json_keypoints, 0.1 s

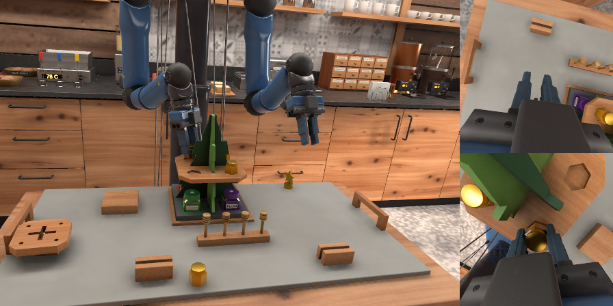R 380 -51 179, 17 18 -97, 71 -70 0, 33. L 537 262 261, 52 5 -85, 6 -100 -2, 20. Base. Camera 1389 -180 541, -91 23 -34, 22 97 8
{"right": {"points": [359.5, -72.4, 295.7, 361.6, -32.6, 179.4, 399.3, -69.9, 179.4]}, "left": {"points": [474.4, 255.7, 363.6, 537.9, 242.0, 260.8, 535.7, 281.6, 261.7]}, "base": [0.0, 0.0, 0.000]}

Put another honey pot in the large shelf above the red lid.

{"right": {"points": [359.5, -72.4, 290.6, 373.4, -44.2, 174.3, 387.6, -58.3, 174.3]}, "base": [0.1, 0.0, 0.000]}
